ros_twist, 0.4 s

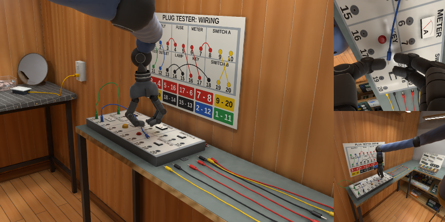R 803 -10 89, 4 -6 -100, 99 -14 5, 13, tips 0 -18 159, 15 18 160, -15 17 160. Base. Camera 244 -1148 546, 47 83 -30, 87 -49 1

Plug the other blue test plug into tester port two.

twist: {linear: {x: 0.009, y: 0.021, z: -0.094}, angular: {x: -0.19, y: 0.02, z: -0.08}}
gripper: {position: 0.013}
thumb: {thumb_x: 0.000, thumb_y: 0.000, thumb_z: 0.000}
index: {index_x: 0.000, index_y: 0.000, index_z: 0.000}
middle: {middle_x: 0.000, middle_y: 0.000, middle_z: 0.000}
cmd_vel: {linear: {x: 0.000, y: 0.000}, angular: {z: -0.003}}
